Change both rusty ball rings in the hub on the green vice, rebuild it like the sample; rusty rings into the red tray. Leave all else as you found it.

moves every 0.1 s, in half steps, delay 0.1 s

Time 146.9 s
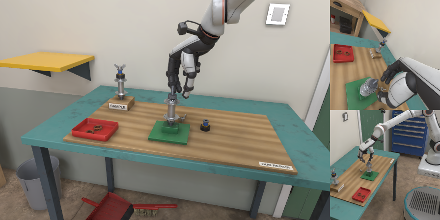C524 R515559421500600500451500587034t522539677i533593678m509595678r486557594l469555584e567456304

R476498505
R457498508
R469498491
R491496474
R493498466
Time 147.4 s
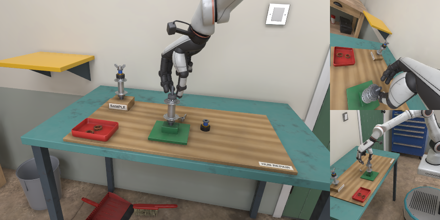C524 R509559421500600500451500587035t518538676i533594678m509595678r486557594l469555584e565457305

R481498468t504501500
R471498476t505502500
R468496488t506504500
R468496503t506505499
R474496510t503506499
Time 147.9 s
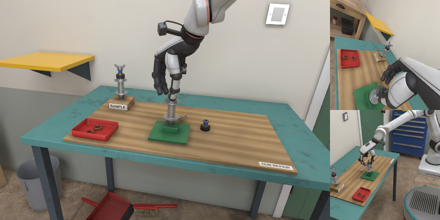C524 R502559416500600500451500587038t523535677i533594678m509595678r486557594l469555584e564456302

R480498487t501505499
R489498456t499503500
R515496437t497499500
R536498437
R533498479
